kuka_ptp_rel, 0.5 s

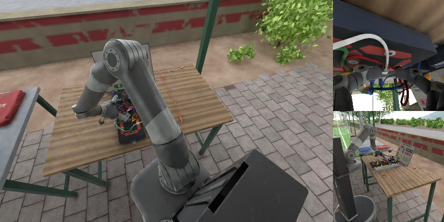R joints 11 44 36 109 -98 87 43, 581 -23 856, 11 -66 -74, 99 4 11, 24, tips 0 -25 158, 30 124 157, 0 23 160, -30 125 157. Torso joints 699. Base. Head -41 53. Camera -3 109 1560, 46 -39 -80, -65 -76 0

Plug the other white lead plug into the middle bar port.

PTP_REL {A1 0.36, A2 0.60, A3 -0.37, A4 -0.09, A5 -0.03, A6 -0.69, A7 0.20}
GRIP(24.6)
